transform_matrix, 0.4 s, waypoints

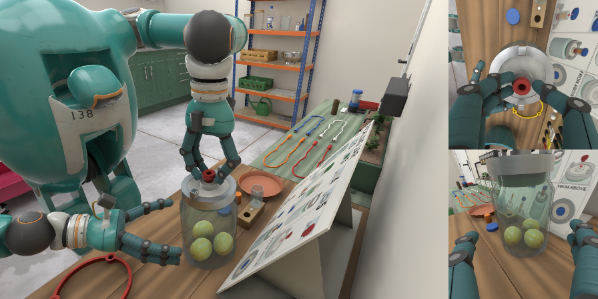R 446 -70 847, 63 75 -18, 77 -64 0, 126, tips 0 -75 145, 12 74 147, -12 74 147. L 503 -5 966, 0 0 -100, 100 5 0, 25, tips 0 22 145, 12 -20 146, -12 -21 147. Base. Camera 740 -313 1221, -49 74 -47, 83 56 2
right matrix: 0.120 0.766 0.631 0.446 0.137 -0.642 0.754 -0.070 0.983 -0.004 -0.182 0.847; gripper: 0.126; thumb: 0.000 -0.075 0.145; index: 0.012 0.074 0.147; middle: -0.012 0.074 0.147
left matrix: -0.054 0.999 -0.002 0.503 0.999 0.054 -0.001 -0.005 -0.001 -0.002 -1.000 0.966; gripper: 0.025; thumb: 0.000 0.022 0.145; index: 0.012 -0.020 0.146; middle: -0.012 -0.021 0.147
base: 0.000 0.000 0.000

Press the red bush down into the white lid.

right matrix: 0.120 0.766 0.631 0.446 0.137 -0.642 0.754 -0.070 0.983 -0.004 -0.182 0.848; thumb: 0.000 -0.076 0.145
left matrix: -0.054 0.999 -0.002 0.503 0.999 0.054 -0.001 -0.005 -0.001 -0.002 -1.000 0.970; gripper: 0.027; index: 0.012 -0.022 0.146
